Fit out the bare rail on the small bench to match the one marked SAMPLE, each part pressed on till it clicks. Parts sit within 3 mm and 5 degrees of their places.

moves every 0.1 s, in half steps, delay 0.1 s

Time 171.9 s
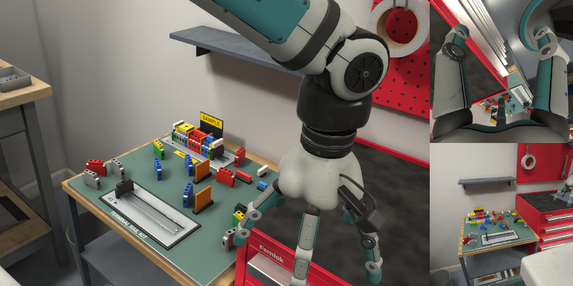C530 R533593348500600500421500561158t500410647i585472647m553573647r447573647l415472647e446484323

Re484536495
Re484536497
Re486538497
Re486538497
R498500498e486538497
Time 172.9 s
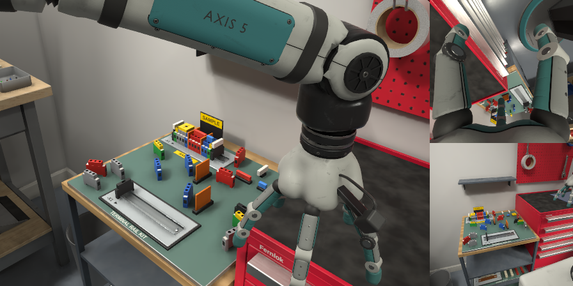C530 R533593348500600500421500561158t500410647i585472647m553573647r447573647l415472647e439504321

R500500500e496520500
Re498516500
hold
hold
hold
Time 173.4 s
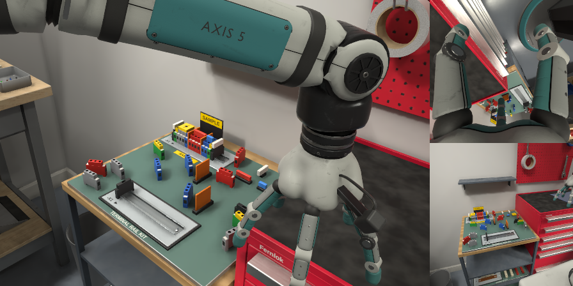C530 R533593348500600500421500561158t500410647i585472647m553573647r447573647l415472647e437509321

hold
B501500500
B508500500
B518500500
R502502502 B526500500
B525500501
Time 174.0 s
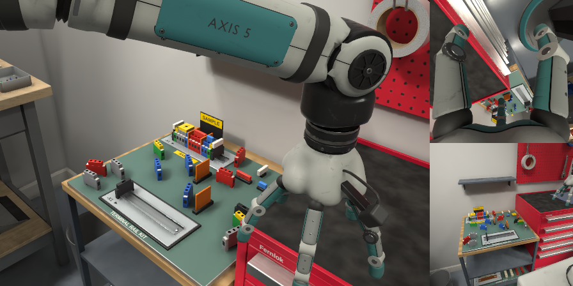C530 R535593351500600500421500561158t500410647i585472647m553573647r447573647l415472647e440509324

B514500501
hold
hold
hold
hold
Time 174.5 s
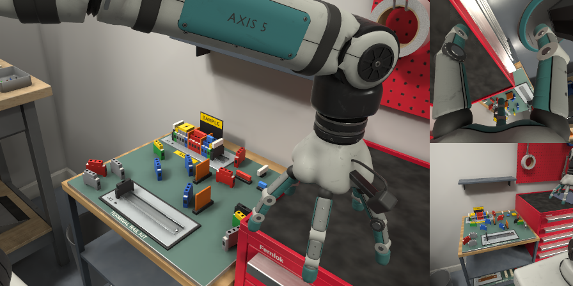C530 R538593355500600500421500561158t500410647i585472647m553573647r447573647l415472647e443509329

hold
hold
hold
hold
Rt500512505i494502503m496495503r504495503l506503503
Rt500544510i483507507m489485507r512486507l517508507
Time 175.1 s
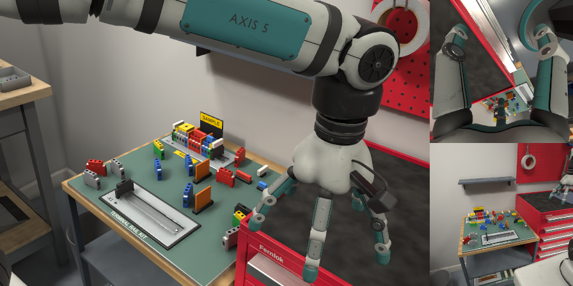C530 R539593356500600500421500561158t500411647i585472647m553573647r447573647l415472647e444509329

Rt500574504i462516510m475467510r526468510l538517510
Rt500591484i451520507m469458507r533459507l548521506
Rt500569476i456517502m472462502r529463502l543518502
Rt500537481
Ri491504499m494492499r506492499l507503499
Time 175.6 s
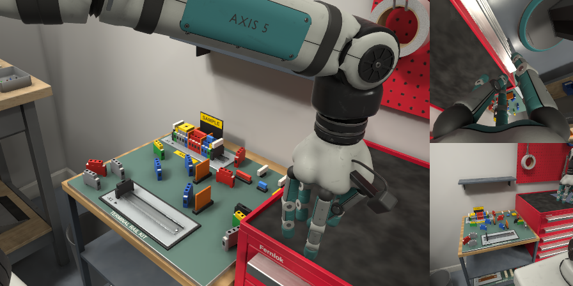C530 R539593356500600500421500561040t500515638i534493657m520528657r482529657l465495657e444509329

Ri497501498m498497498r502497498l504501498
Rt500497502i494500489m497495489r503494489l506499489
Rt500486509i494498470m498496470r501495470l507497471
Rt500483510i501496459m502502459r497500459l501495461
Rt500485509i507496466m503505468r497503464l495495468
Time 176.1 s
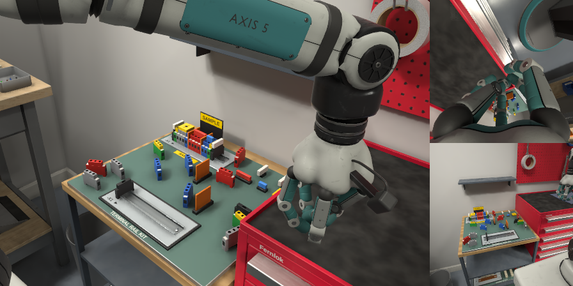C530 R539593356500600500421500561022t500517636i517496635m513515637r488516637l482496636e444509329

Rt500490506m501506483r498505480l493496481
Rt500493504i504498494m502504496l495498495
Ri502499498m502502497r498503498l497499497
Rt500498500i495501501m501501496l505502501
Rt500483505i491503503l509503503
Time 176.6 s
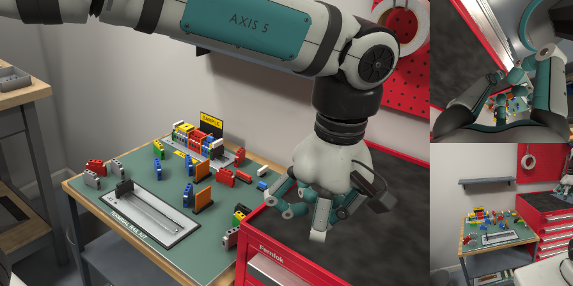C530 R539593356500600500421500561020t500500646i525492609m516521611r484521609l475492610e444509329

Rt500482505l509503503
Rt500481504i493502503l507502503
Rt500481502i496501505l504501505
Rt500461505i498501505l501500506
Rt500455503i500500506l499500506
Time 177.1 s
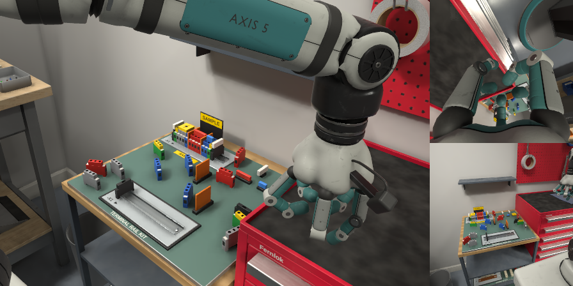C530 R539593356500600500421500561038t500473652i515495616m516522608r484522608l485495617e444509329

Rt500457498i502500507l498499507
Rt500461490i502499507l498499507
Rt500464486i503499507l497499507
Rt500466482i503499507l497499506
Rt500471480i503499507l497499506
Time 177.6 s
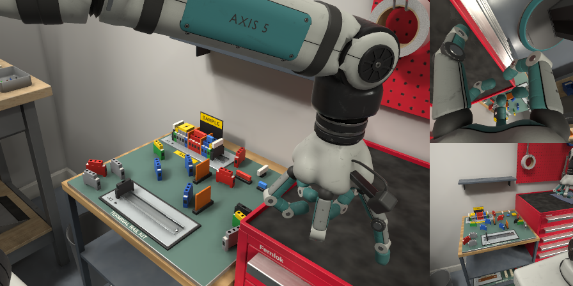C530 R539593356500600500421500561083t500405644i518494626m516522608r484522608l482494628e444509329

Ri504499506l496499506
Rt500490492i504499506l496499506
Rt500491494i505499506l496499506
Ri505498506l495499506
R498498498t500493494i505498506l495498505
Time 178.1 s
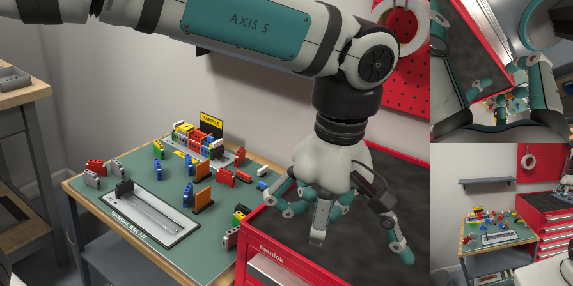C530 R539593356500600500421500561100t500380627i525492637m516522608r484522608l475492638e444509329

Ri505498505l495498505
Ri505498505l494498505
Ri506498505l494498505
Ri505498504
R498492502500504500500
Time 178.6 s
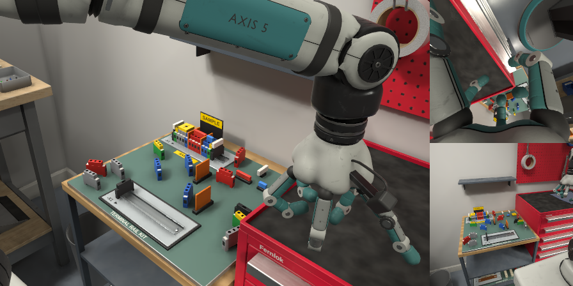C530 R539593356500600500421500561101t500378625i533489645m516522608r484522608l467489646e443509329

R495474514500512500500
R490470533500528500500
R482496565500552500500
R474524586500572500500
R473540598500580500500
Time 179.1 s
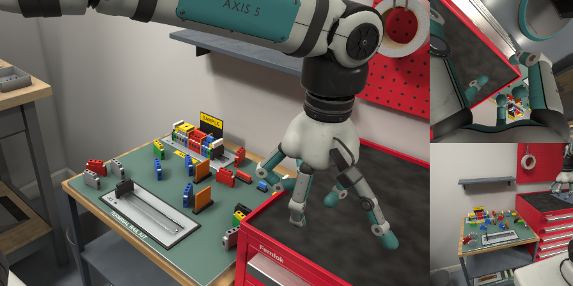C530 R536591366500600500441500581101t500378625i535488646m516522608r484522608l465489646e443509330

R471544598502582500500
R473546598502582500500
R474544596502582500500
R474544596502582500500
R472544596502582500500
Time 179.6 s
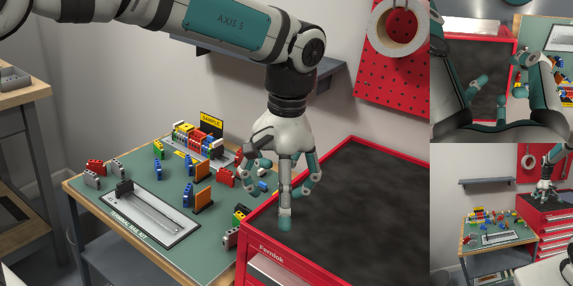C530 R528604395500600500520500598101t500378625i535488646m516522608r484522608l465489646e448511339

R471546598500582500500
R473548598500582500500
R476566583502570498500
R482584563502554498500
R490594533502532500500
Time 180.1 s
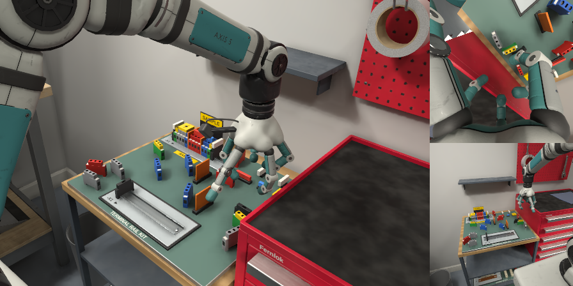C530 R521618417500600499573500569101t500378625i535488646m516522608r484522608l465489646e454515350

R497594510
R498580498502502500500
R500558496
R500530496
hold
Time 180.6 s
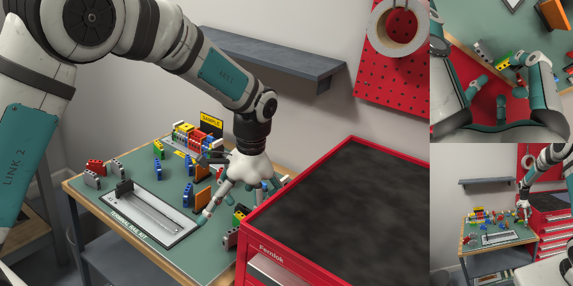C530 R521639420500600499579501561101t500378625i535488646m516522608r484522608l465489646e461522359

hold
hold
hold
R501508508t500497497
R503518516
R503524514500502500500t500497497
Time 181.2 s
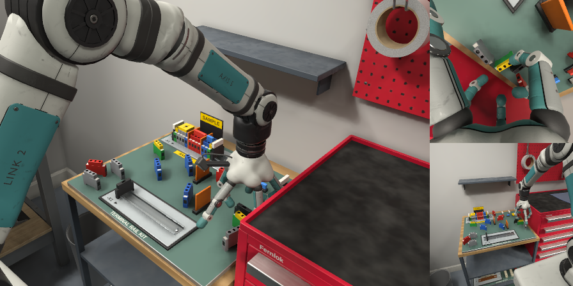C530 R521640421500600500579500561102t500376624i535488646m516522608r484522608l465489646e462523361

R501524508
R500516502
hold
hold
hold
hold
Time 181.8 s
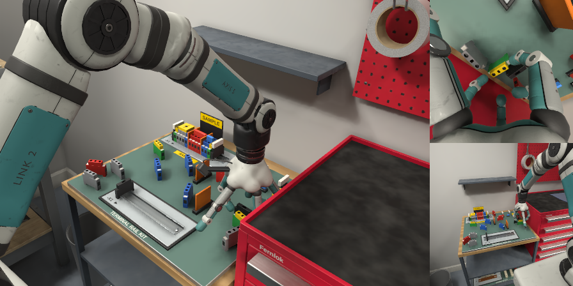C530 R521645423500600500580500560104t500374621i535488646m516522608r484522608l465489646e463525362

Ri496502501l504501501
hold
Rl504501501
Ri496501501l504502501
Ri496501501l504502501
Ri495501500l505502500
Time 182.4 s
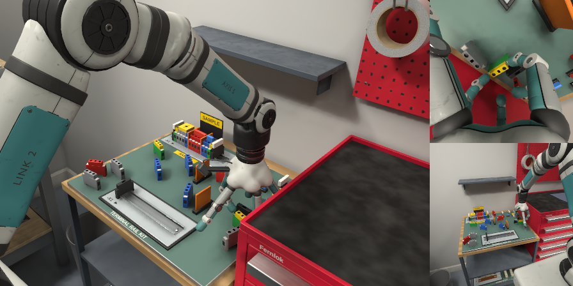C530 R521645423500600500580500560104t500374621i530490648m516522608r484522608l470490648e463525362

Ri494502499l506502499
Ri493502498l507502498
Ri494502498l506502498
Ri493502498l508502498
Ri492502498l508501497
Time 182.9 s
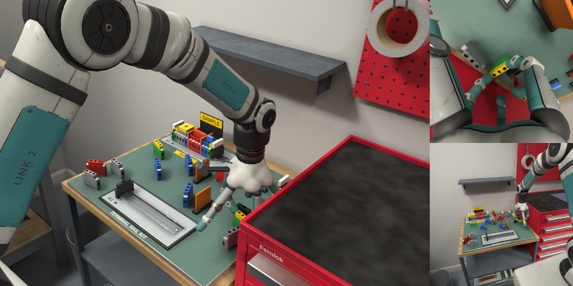C530 R521645423500600500580500560104t500374621i525492648m516522608r484522608l475493648e463525362

Ri492501497l509500497
R498494498500498500500i490500496l510500496
R490474501500492500500i490499496l510499496
R476450506500484500500i490498496l510499496
R451430517502466500500
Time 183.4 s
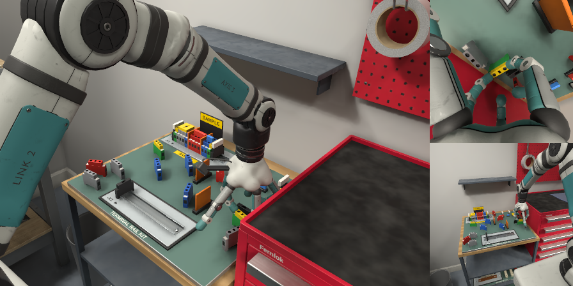C530 R520643423500600499578500562104t500374621i525492648m516522608r484522608l475492648e462524362

R424424525500448500500
R404438534500432500500
R391458539500424500500
R385478540500418502500
R383488540500416502500
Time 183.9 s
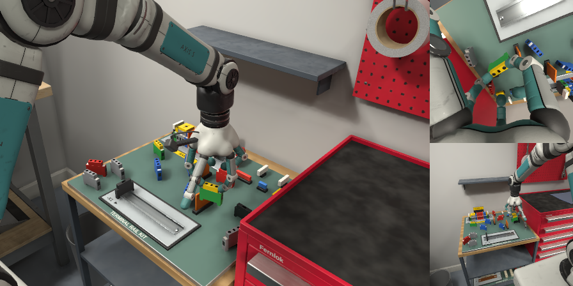C530 R499627431501600500538500592104t500374621i525490648m516522608r484522608l476491648e449516357

R383494540500416500500
R383496540500418500500
R383502540500418502500
R385514540500418502500
R397532537500428502500
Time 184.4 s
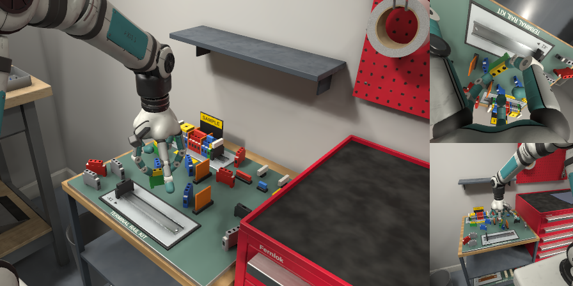C530 R468626442501600500463501593104t500374621i525490648m516522608r484522608l476491648e438514358

R414546530500442502500
R445552520502462502500
R469548512502482502500
R488528503
R498508500
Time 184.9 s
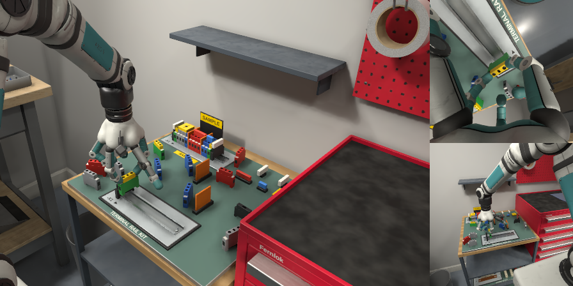C530 R448638449500600500426500567104t500374621i525490648m516522608r484522608l476491648e434518366

hold
hold
hold
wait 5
R502496496
hold
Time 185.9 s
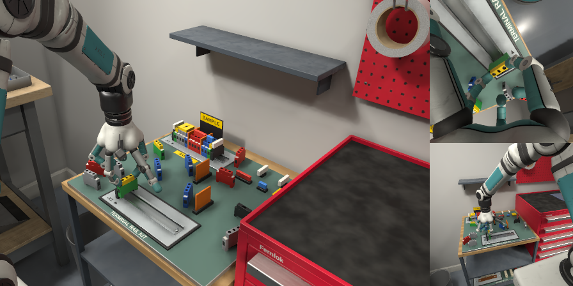C530 R448639450500600500426500567104t500374621i525490648m516522608r484522608l476491648e434518367

hold
hold
R496504504502500500500
R495510508504502502500
R498514506
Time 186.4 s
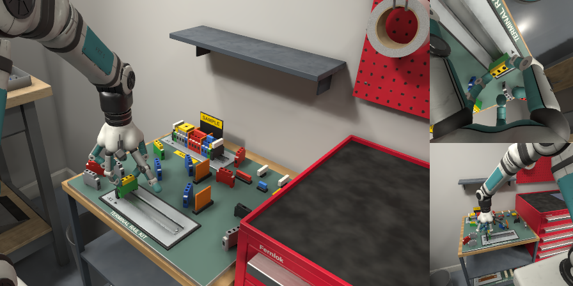C530 R448639450499600501426499567104t500374621i525490648m516522608r484522608l476491648e434518367

R500514500
R500514496
R500514496
R500514498
R500518498
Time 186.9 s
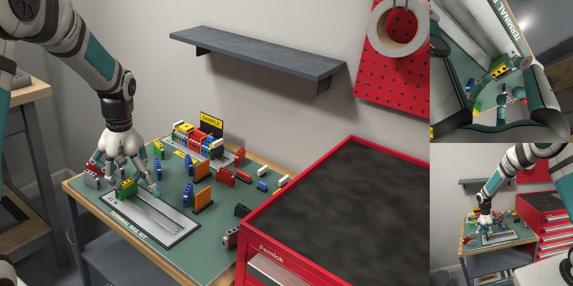C530 R447643451499600502426498568104t500374621i525491647m516522608r484522608l476491647e434520369

R500524498
R500526498500500502500
R500512496
R500498496
R500488496
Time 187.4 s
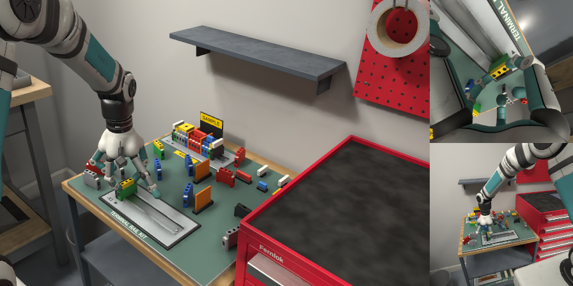C530 R447644451498600501426498568104t500374621i525491647m516522608r484522608l476492647e434520370

R500480496i494500498l507500498
R505472492
R507468490
R505480492
hold
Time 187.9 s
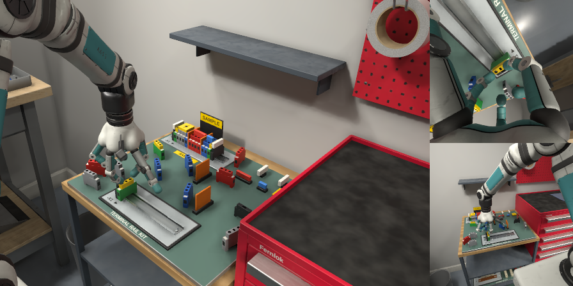C530 R448638450498600502426497568104t500374621i520491645m516522608r484522608l482492645e434518367

hold
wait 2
Ri505501500l495501500
hold
Ri505501500
Ri506499501l495499500
